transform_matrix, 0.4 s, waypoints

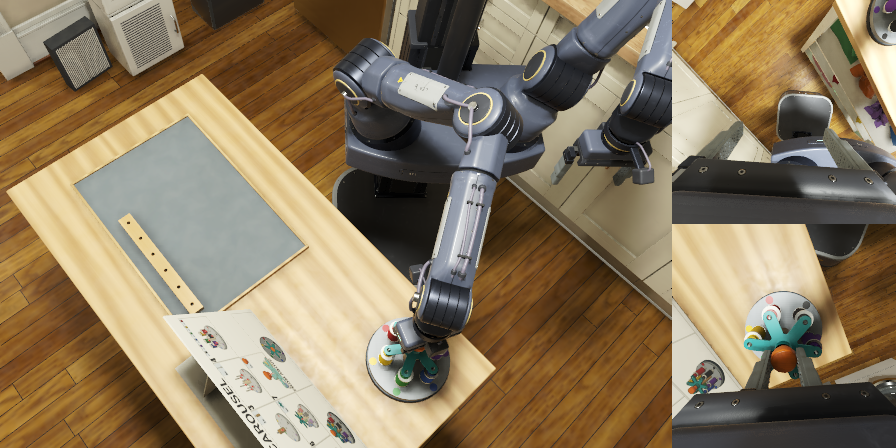R 592 -107 139, -1 0 -100, -33 94 0, 32. L 319 206 294, 0 0 -100, 0 -100 0, 110. Base. Camera 874 -314 1185, -45 5 -89, 1 100 5
right matrix: -0.945 -0.328 -0.006 0.592 -0.328 0.945 0.003 -0.107 0.005 0.005 -1.000 0.139; gripper: 0.032
left matrix: 1.000 -0.001 0.002 0.319 -0.001 -1.000 -0.001 0.206 0.002 0.001 -1.000 0.294; gripper: 0.110
base: 0.000 0.000 0.000

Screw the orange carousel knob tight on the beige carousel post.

right matrix: -0.948 -0.318 -0.007 0.592 -0.318 0.948 0.002 -0.107 0.006 0.004 -1.000 0.139; gripper: 0.043
left matrix: 1.000 0.000 -0.001 0.319 0.000 -1.000 0.001 0.206 -0.001 -0.001 -1.000 0.294
base: 0.000 0.000 0.001
